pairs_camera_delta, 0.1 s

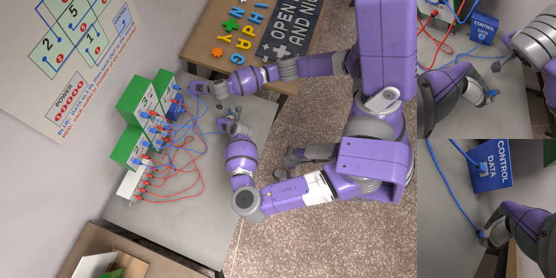R -55 -253 1240, -1 -30 95, -100 0 -1, 13, tips 15 27 124, 15 66 125, 7 44 74, -10 40 66. L 96 -107 1147, 36 -39 84, 90 -9 -43, 3, tips 19 -33 124, 16 -58 125, 7 -45 63, -10 -43 56. Base. Camera 1094, -1 -36 -93

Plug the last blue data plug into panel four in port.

R: position x=+1 y=-1 z=+15 rotation rx=+0.0 ry=-0.9 rz=-2.5 grip=+1 thumb thumb_x=+0 thumb_y=+0 thumb_z=+0 index index_x=+0 index_y=+0 index_z=+0 middle middle_x=+0 middle_y=+0 middle_z=+0 ring ring_x=+0 ring_y=+0 ring_z=+0 | L: position x=+0 y=+0 z=+0 grip=-3 thumb thumb_x=-1 thumb_y=-9 thumb_z=-3 index index_x=+1 index_y=+9 index_z=-3 ring ring_x=+0 ring_y=+0 ring_z=+0 | base forward=+0 left=+0 turn_left=+0.0
